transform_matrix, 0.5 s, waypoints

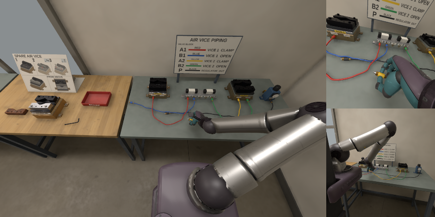R 466 -14 68, 12 38 -92, 95 -31 0, 2, tips 18 34 106, 19 58 108, 6 45 63, -10 42 56, -22 41 51. Base. Head 2 54. Camera 15 155 822, 59 2 -81, 3 -100 0
matrix: 0.284 0.951 0.121 0.466 0.873 -0.309 0.378 -0.014 0.397 -0.001 -0.918 0.068; gripper: 0.002; thumb: 0.018 0.034 0.106; index: 0.019 0.058 0.108; middle: 0.006 0.045 0.063; ring: -0.010 0.042 0.056; little: -0.022 0.041 0.051
base: 0.000 0.000 0.000
head: 0.035 0.943

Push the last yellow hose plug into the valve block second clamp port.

matrix: 0.745 0.589 0.314 0.560 0.543 -0.808 0.228 -0.096 0.388 0.001 -0.922 0.090; gripper: 0.000; thumb: 0.019 0.040 0.103; index: 0.020 0.051 0.105; little: -0.021 0.040 0.052
